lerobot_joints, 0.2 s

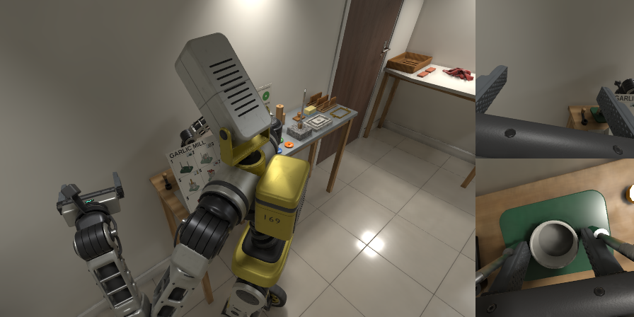R joints 91 49 -123 92 68 -54 -97, 507 -315 55, 28 -15 -95, -46 -89 0, 63. L joints 18 31 28 143 -104 76 -6, 396 219 439, 79 -62 -7, -62 -78 -8, 110. Torso joints 479. Base. Camera -168 489 898, 33 -70 -63, -91 -41 -3
{"right_j1.pos": 91.3, "right_j2.pos": 49.0, "right_j3.pos": -123.2, "right_j4.pos": 92.2, "right_j5.pos": 68.0, "right_j6.pos": -53.7, "right_j7.pos": -97.3, "right_grip.pos": 57, "left_j1.pos": 18.2, "left_j2.pos": 31.3, "left_j3.pos": 27.5, "left_j4.pos": 142.8, "left_j5.pos": -103.5, "left_j6.pos": 76.2, "left_j7.pos": -5.7, "left_grip.pos": 100, "t1.pos": 479.3, "forward.pos": 0.0, "left.pos": 0.0, "turn_left.pos": 0.0}

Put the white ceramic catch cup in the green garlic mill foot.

{"right_j1.pos": 91.2, "right_j2.pos": 48.9, "right_j3.pos": -123.1, "right_j4.pos": 92.0, "right_j5.pos": 68.3, "right_j6.pos": -53.8, "right_j7.pos": -97.5, "right_grip.pos": 61, "left_j1.pos": 18.2, "left_j2.pos": 31.3, "left_j3.pos": 27.5, "left_j4.pos": 142.8, "left_j5.pos": -103.5, "left_j6.pos": 76.2, "left_j7.pos": -5.7, "left_grip.pos": 100, "t1.pos": 479.2, "forward.pos": 0.0, "left.pos": 0.0, "turn_left.pos": 0.0}
